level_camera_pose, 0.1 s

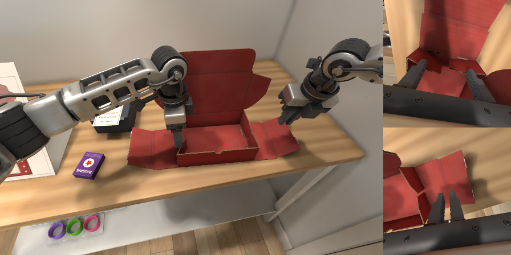R 266 379 357, -9 98 19, 100 8 1, 11. L -40 405 337, 2 100 0, -12 0 99, 77. Base. Head -4 49. Camera 483, 0 75 66, 100 0 0
R566595339491598519600508501011 L490601334502600500488500599077 B500500500 E500500

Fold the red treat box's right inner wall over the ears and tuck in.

R577597345487596523599515495006 L489606333500600500490500599078 E500499
